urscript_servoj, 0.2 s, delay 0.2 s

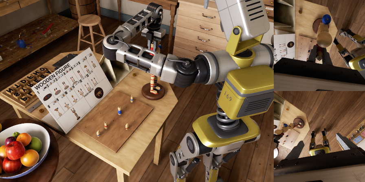R joints 151 18 -121 80 -34 98 -131, 393 -94 546, 0 0 -100, 0 -100 0, 110. L joints 102 55 -85 112 -78 101 11, 395 228 342, 0 0 -100, -74 -68 0, 18. Torso joints 456. Base. Camera -551 577 983, 70 -20 -68, -27 -96 0
servoj([2.6425, 0.3174, -2.1141, 1.3877, -0.5900, 1.7102, -2.2926]) # right
rq_move(0) # right
servoj([1.7885, 0.9685, -1.4900, 1.9591, -1.3547, 1.7672, 0.1890]) # left
rq_move(213) # left
set_torso([0.456])
set_base([0.000, 0.000, 0.0000])

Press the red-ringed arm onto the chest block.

servoj([2.6423, 0.3177, -2.1145, 1.3895, -0.5905, 1.7086, -2.2921]) # right
servoj([1.7828, 0.9688, -1.4921, 1.9614, -1.3605, 1.7621, 0.1898]) # left
rq_move(186) # left
set_base([0.000, 0.000, 0.0003])
